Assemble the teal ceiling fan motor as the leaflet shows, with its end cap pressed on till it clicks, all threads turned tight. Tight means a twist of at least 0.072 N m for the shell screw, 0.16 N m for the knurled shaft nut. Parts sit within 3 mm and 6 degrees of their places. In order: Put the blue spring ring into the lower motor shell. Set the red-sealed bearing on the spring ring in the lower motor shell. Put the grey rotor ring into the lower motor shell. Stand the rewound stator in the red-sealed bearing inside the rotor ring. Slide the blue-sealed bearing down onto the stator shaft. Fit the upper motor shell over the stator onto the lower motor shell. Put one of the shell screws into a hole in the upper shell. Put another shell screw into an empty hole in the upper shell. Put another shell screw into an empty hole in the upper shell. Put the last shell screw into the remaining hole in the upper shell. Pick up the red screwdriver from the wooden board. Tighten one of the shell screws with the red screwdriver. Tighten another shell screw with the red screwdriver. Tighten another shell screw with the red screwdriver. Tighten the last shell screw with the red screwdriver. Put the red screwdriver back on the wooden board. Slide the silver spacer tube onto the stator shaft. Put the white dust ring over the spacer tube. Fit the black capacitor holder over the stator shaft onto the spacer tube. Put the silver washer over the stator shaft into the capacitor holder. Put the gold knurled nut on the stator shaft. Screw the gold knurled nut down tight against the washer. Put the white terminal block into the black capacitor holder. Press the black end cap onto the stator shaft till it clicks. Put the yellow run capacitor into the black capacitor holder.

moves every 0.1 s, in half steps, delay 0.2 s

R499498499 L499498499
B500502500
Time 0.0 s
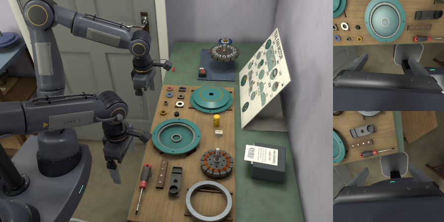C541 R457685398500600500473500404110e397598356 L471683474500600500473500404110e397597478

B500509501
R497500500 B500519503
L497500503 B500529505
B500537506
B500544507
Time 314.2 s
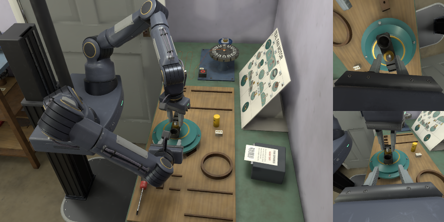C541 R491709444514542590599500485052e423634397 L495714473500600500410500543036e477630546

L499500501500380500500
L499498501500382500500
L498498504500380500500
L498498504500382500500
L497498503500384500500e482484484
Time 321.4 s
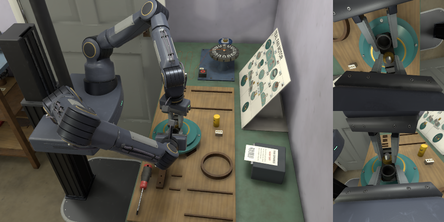C541 R495720467514542590599500485037e433640398 L496718474500600500411500546029e479632546

L497504503501510501500e507512499
L497504503501516501500
L496504504500512500500
L497504506500506500500
hold
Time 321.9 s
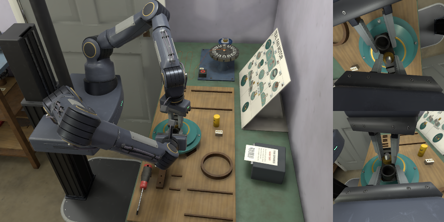C541 R495720467514542590599500485037e433640398 L496718474500600500415500552029e480633547

hold
L497504506500508500500
L497504506500514500500
L496504504501512501500
hold
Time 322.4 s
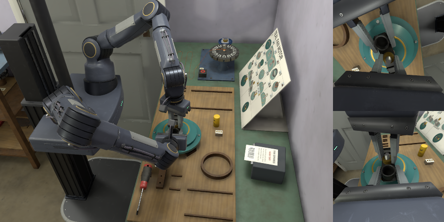C541 R495720467514542590599500485037e433640398 L496718474500600499417501556029e480633547

hold
R498502516 L496504504500510500500
L497504506500516500500
L497504506501514501500
L497504506501506501500
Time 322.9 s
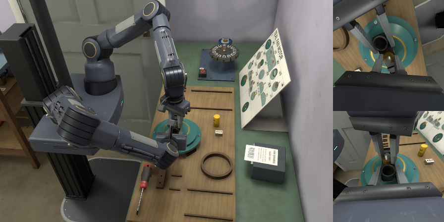C541 R495720467514542590599500485037e433640398 L496718474500600500421501562028e480634547

hold
hold
R500502517 L496504504500510500500
L496504504500516500500
L496504504501514501500
hold
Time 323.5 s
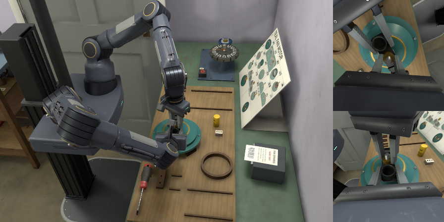C541 R495720467514542590599500485037e433640398 L496718474500600500425500566028e480634548

hold
R498500507 L494500500
R497498500500500500515 L494498497500500500510
R497498497 L496496496500500500508
L494496497
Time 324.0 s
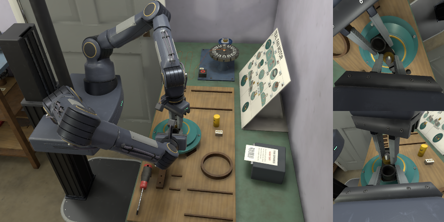C541 R495720467514542590599500485037e433640398 L496718474500600500429500570028e480634547

hold
R499498499 L499496501
R496488482 L500472503
R491478459 L503446503
R487466435 L515430505500494500500
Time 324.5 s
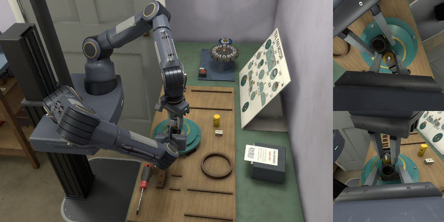C541 R494720467514542590599500485052e432640398 L495718474500600500429500570036e480634547

R485462420 L531436506500482500500
R486460416 L537458506500460500500e497498500
R488464426 L531486506500442500500
R490470443 L531504506500430500500
R492478460 L535510505500428500500
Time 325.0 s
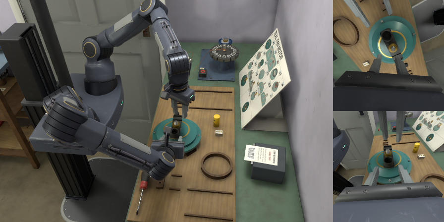C541 R492712449514542590599500484052e424635397 L501704474500600500419500559036e478630548

R495488480 L541516505500428500500
L546520508500430500500
L546520508500430500500
L546520508499430499500
R499498501 L546520508499430499500
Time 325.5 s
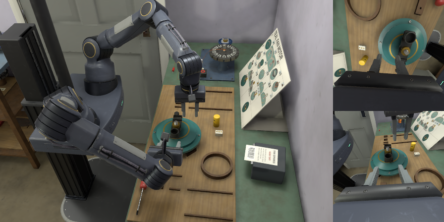C541 R490707440514542590599500485052e421633397 L511707475499600500400499499036e478632544

L549522508500428500500e512530480
L548520507500430500500e513534479
L546520508501430499500e510534479
L546520508501428499500
L542518507499428499500
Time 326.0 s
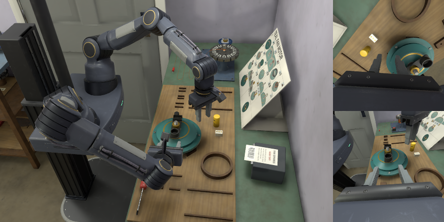C541 R490707440514542590599500485052e421633397 L524713476499600500420499440036e480638540

L535518505499430499500
L528520506500434500500
L528538506500450500500
L530554505499472499500
L521560505
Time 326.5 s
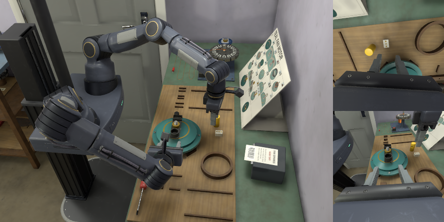C541 R490707440514542590599500485052e421633397 L535718478500600500473500404036e482646534

L510552504
L500528503
R497498503
L497498503500500500500
hold
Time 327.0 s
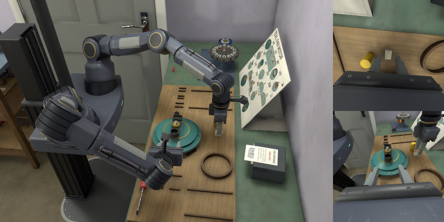C541 R490707440514542590599500485052e421633397 L540731478500600500485500401036e484655531

hold
L497510503
L497522503
L497526503
L498520504
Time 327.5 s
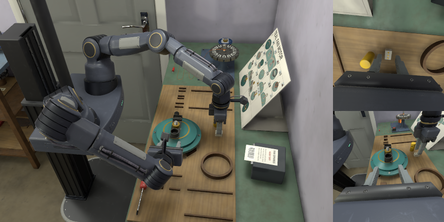C541 R490707440514542590599500485052e421633397 L540732478500600500485500401036e484655531

L498510504
hold
hold
L499498501501498499464
hold
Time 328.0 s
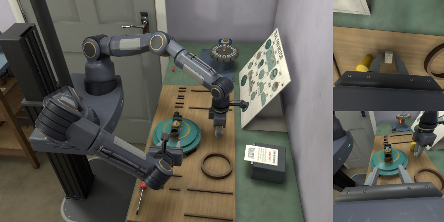C541 R490707440514542590599500485052e421633397 L539736478500600500485500401036e484658531

L497498503500500500500
L497498503
hold
hold
hold
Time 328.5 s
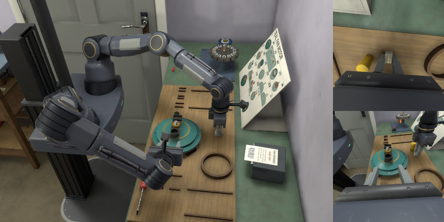C541 R490707440514542590599500485052e421633397 L540736478500600500485500401019e484658531

hold
L497474503
L497446503
L491416503
L480406502
L455408507
L428428514e479414548
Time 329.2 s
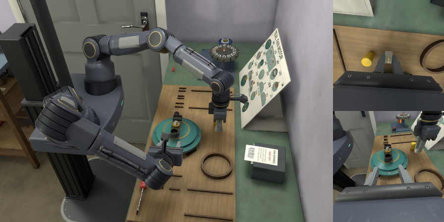C541 R490707440514542590599500485052e421633397 L539727478500600500485500401019e483652532

L406452518500498500500e475416555
L398468517
L393478519
L395480517
L399484516
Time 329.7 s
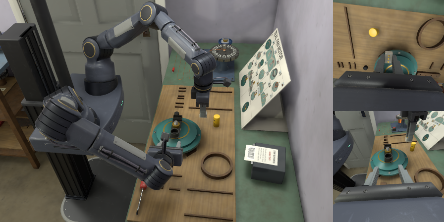C541 R490707440514542590599500485052e421634397 L520711481501600500486500401019e476630543

L412492515499498501500
L440512510
L470526506
L491524503
hold
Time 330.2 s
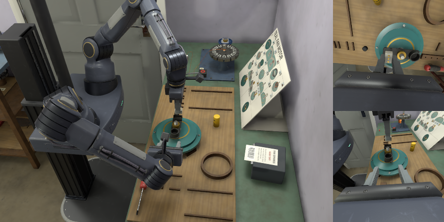C541 R490707440514542590599500485052e421634397 L498709485501600500487500401019e468617550

hold
hold
L497500503504500496500
L500502503514500489500
L499504501522502482500
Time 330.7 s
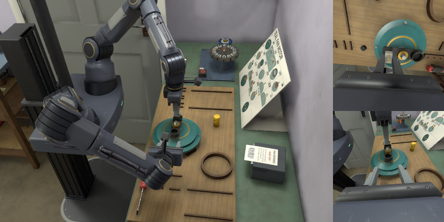C541 R490707440514542590599500485052e421634397 L497712485501600500487500401019e468618550

L499506501522502479500
L498506504516500485500
L498506504509500492500
L498506504
L497506503e508506500
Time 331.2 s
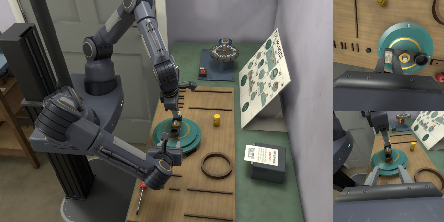C541 R490707440514542590599500485052e421634397 L497713485514598515488517402019e464617540

L499504501
L497502500
L497500500496500504500
L499500501486500511500
L501502504478500518500
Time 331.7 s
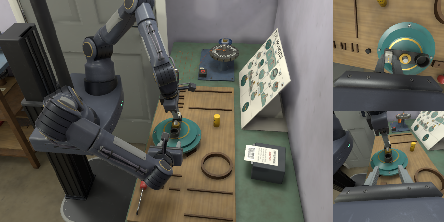C541 R490707440514542590599500485052e421633397 L496715485514598516487518402019e465618540

L500502506478500521500
L498504504483500517500
L500504503
L499504501
L499504501
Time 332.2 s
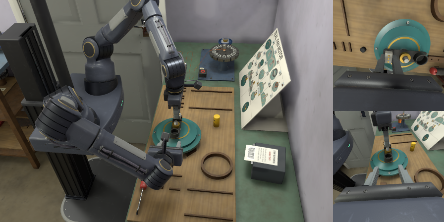C541 R490707440514542590599500485052e421633397 L497716486500600500486500401019e470619549

hold
L498502504
hold
hold
hold
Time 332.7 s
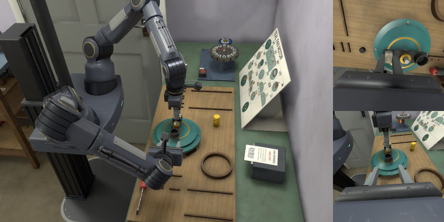C541 R490707440514542590599500485052e421633397 L497717486500600500486500401019e470620549

L499500501500500500510
L499500501500500500508
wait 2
L497484503
L498462504
L498444518500500500513
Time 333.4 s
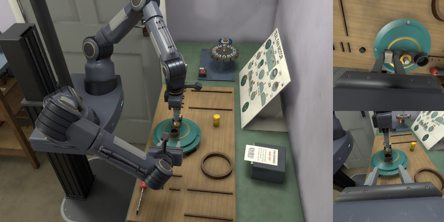C541 R490707440514542590599500485052e421633397 L497717485500600500486500401027e470620549

L498440544
L494464572
L494506589500502500500
L495544590
L495566582e507508545
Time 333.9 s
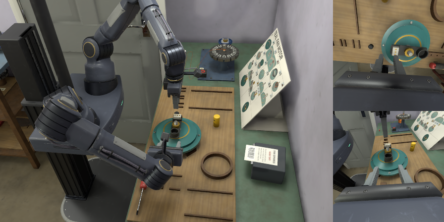C541 R490707440514542590599500485052e421633397 L497706493500600500486500401028e465614557

L494576564
L496580540
L498572518
L498558507
L499536501
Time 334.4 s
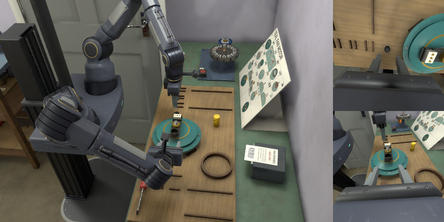C541 R490707440514542590599500485052e421634397 L496723511500600500485500401040e468615566

hold
hold
L497498503
hold
L499506501
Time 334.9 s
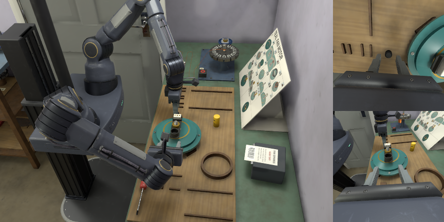C541 R490707440514542590599500485052e421634397 L496732512500600501485500401040e471619563

L499520501
L499530501497502500500
L499530501
L498520504500500500500
L499508501
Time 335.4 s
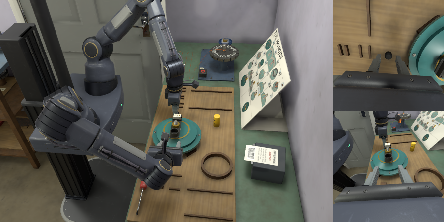C541 R490707440514542590599500485052e421634397 L496735512500600500485500401040e473621562

hold
hold
L497498503500500500460
hold
hold
hold
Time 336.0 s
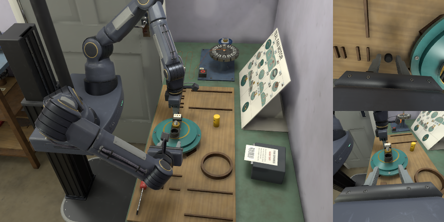C541 R490707440514542590599500485052e421634397 L496738512500600500485500401040e474622561

hold
hold
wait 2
L499474501
L499448501
L500420500
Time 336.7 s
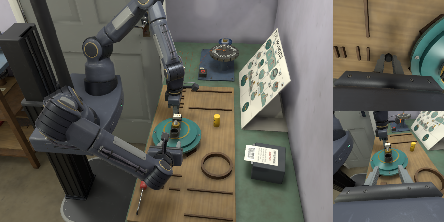C541 R490707440514542590599500485052e421634397 L496738512500600500485500401021e474622561

L499406496e465466530
L499402476e471470516
L498412455e482480493
L499434426
L498458408
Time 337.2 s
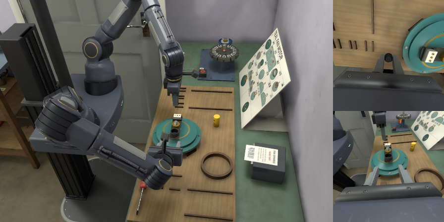C541 R490707440514542590599500485052e421634397 L496718510500600500485500401021e466614567

L497472398
L495478399
L496482407
L498490416
L500510448
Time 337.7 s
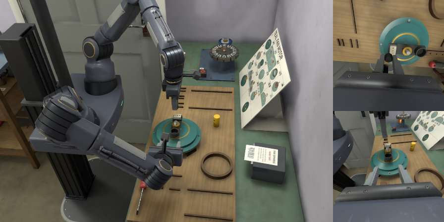C541 R490707440514542590599500485052e421633396 L495707487499600500485500401021e467616552

L499526476
L499522496
hold
hold
hold
